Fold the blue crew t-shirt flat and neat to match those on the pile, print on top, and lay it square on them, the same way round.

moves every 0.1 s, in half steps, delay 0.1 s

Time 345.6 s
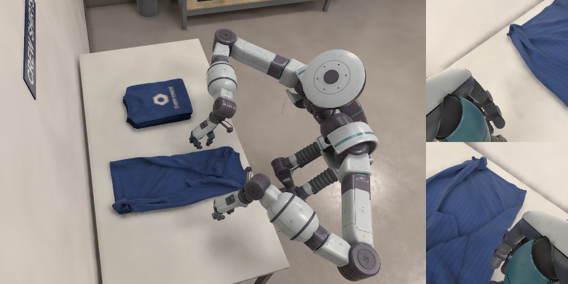C555 R515851493510599503403511477021t522538653i530578654m506579654e538793614 L540847401507600502596493528012t521458653i530426654m506426654e654807340

Rt500499500i500500501m500499500 L500500502
R506500502500498500500t500499500i500501500 L503500516
R512500503500496500500t500501500i500498499m500499500 L505500532500502500500
R518502505500496500500t500497501i500501500m500501500 L508502546500502498500
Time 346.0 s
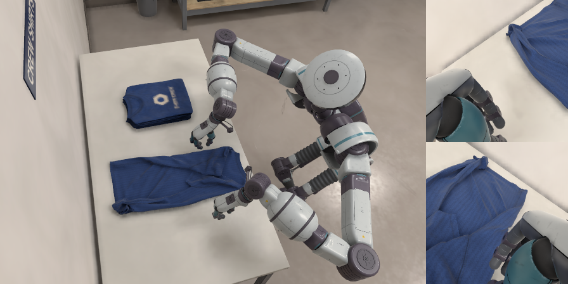C555 R516851493510599503404511476017t522539652i530576654m506577654e538794614 L540847403507600502596493528012t521458653i530426654m506426654e653807341

R520504505498494500500t500501500i500498500m500499500 L510504552502502498500
R524506505498494498500t500498501i500502501m500500501 L510508556502502498500
R524508505500494498500t500502500i500499500m500499500 L511510558500502498500
R524512505500492498500t500507499i500496499m500498499 L511512562500502498500e462500508
